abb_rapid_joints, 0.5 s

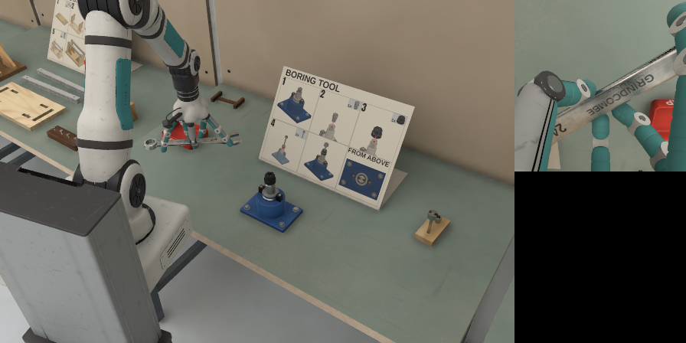R joints -10 23 117 1 39 -17, 520 81 969, 1 1 -100, 90 44 1, 24, tips 0 -20 146, 89 -29 145, 12 16 146, -11 16 146, -100 -33 140. Torso joints 731. Base. Camera -519 -583 1864, 70 32 -64, 38 -92 -5
MoveAbsJ [-9.7,23.0,117.2,0.5,39.1,-16.6], vmax, fine, tool0;
g_MoveTo 23.9;
Set_thumb [0.0,-20.2,146.3];
Set_index [89.1,-29.1,145.0];
Set_middle [11.6,16.1,146.1];
Set_ring [-11.2,16.3,146.0];
Set_little [-99.9,-32.7,139.9];
Set_torso [730.7];
Set_base [0.0,0.0,0.0];

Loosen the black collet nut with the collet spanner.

MoveAbsJ [-1.3,13.6,131.9,0.2,34.2,-1.3], vmax, fine, tool0;
g_MoveTo 8.9;
Set_thumb [0.0,-9.1,141.1];
Set_index [89.3,-29.0,144.9];
Set_middle [9.6,8.1,142.1];
Set_ring [-9.6,8.5,142.1];
Set_little [-100.6,-32.7,139.8];
Set_base [0.0,0.1,0.0];
